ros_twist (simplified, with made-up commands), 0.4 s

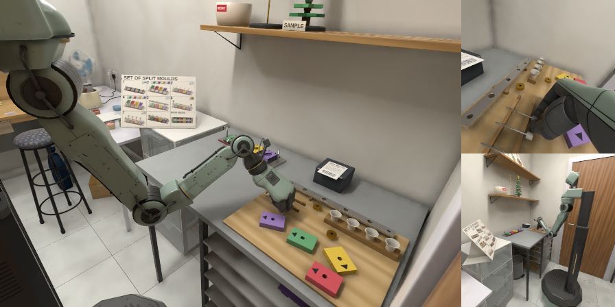R 593 -323 29, 35 -2 -94, -5 -100 0, 0, tips 20 41 149, 21 69 151, 8 53 89, -13 49 80. Base. Camera -36 -655 594, 64 60 -48, 70 -71 3

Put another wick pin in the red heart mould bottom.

twist: {linear: {x: 0.015, y: 0.028, z: 0.037}, angular: {x: 0.00, y: 0.00, z: 0.00}}
gripper: {position: 0.000}
thumb: {thumb_x: 0.001, thumb_y: 0.006, thumb_z: -0.001}
index: {index_x: 0.001, index_y: -0.007, index_z: -0.001}
middle: {middle_x: 0.000, middle_y: -0.001, middle_z: -0.016}
ring: {ring_x: 0.000, ring_y: 0.000, ring_z: -0.015}
cmd_vel: {linear: {x: 0.000, y: 0.000}, angular: {z: 0.000}}
